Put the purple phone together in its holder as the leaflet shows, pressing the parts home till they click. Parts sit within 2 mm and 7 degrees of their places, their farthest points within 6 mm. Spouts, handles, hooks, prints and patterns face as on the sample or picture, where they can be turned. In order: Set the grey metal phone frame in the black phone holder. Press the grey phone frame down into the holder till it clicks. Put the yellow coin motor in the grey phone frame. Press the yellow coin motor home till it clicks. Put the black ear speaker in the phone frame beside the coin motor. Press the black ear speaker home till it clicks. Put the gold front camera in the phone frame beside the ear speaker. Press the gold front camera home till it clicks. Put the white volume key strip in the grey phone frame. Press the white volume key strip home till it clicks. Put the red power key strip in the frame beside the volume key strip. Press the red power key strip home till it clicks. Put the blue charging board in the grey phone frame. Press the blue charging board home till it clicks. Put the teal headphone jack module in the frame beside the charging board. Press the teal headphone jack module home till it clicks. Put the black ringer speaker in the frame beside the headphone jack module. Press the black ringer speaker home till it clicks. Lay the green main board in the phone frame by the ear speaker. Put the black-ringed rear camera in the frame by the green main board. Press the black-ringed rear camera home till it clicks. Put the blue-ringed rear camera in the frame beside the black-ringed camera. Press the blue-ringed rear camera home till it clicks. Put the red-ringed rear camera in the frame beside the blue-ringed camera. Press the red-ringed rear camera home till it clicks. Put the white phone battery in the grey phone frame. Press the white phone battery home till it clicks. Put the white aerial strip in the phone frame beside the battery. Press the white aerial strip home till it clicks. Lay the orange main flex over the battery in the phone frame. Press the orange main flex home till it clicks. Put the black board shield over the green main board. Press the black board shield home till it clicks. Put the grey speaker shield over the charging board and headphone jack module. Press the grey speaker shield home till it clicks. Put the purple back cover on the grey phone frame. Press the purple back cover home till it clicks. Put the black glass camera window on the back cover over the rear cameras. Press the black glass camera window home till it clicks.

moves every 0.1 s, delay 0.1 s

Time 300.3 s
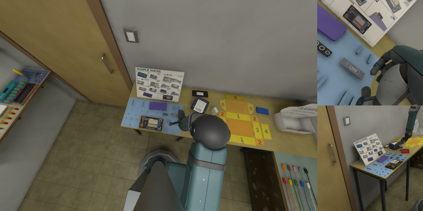C566 R545714317500600500518500598016t517525606i517569608m506543574e539577263 E600566

R497503508500499500500
R494507516500497499500
R492510520500496499500
R492511520500497499500
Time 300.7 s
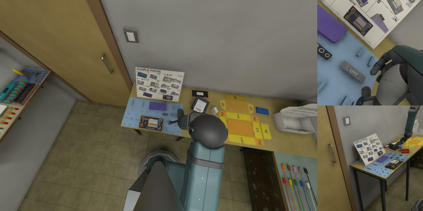C566 R543716320500600500516500599016t517525606i517569608m506543574e538579264 E600566

R493511516500498500500
R495510511500498500500
R497507505
hold
